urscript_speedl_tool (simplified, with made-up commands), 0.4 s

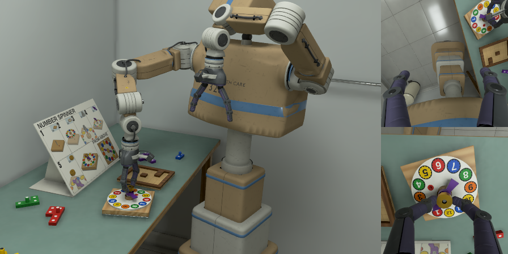R -181 645 1279, 0 100 0, -33 0 -94, 23, tips 0 -20 146, 0 19 146. L 85 351 1252, 0 100 0, -79 0 62, 126, tips 0 75 146, 0 -74 147. Base. Camera 723, 2 31 95, 100 -5 0

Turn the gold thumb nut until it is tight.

right: speedl(in_tool([-0.001, -0.002, -0.002, 0.00, -0.01, 1.03]), a=5)
right: rq_move(239)
right: set_thumb([0.000, 0.000, 0.000])
right: set_index([0.000, 0.000, 0.000])
left: speedl(in_tool([0.000, 0.000, 0.000, 0.00, 0.00, 0.00]), a=5)
left: rq_move(0)
left: set_thumb([0.000, 0.000, 0.000])
left: set_index([0.000, 0.000, 0.000])
set_base([0.000, 0.000, 0.000])
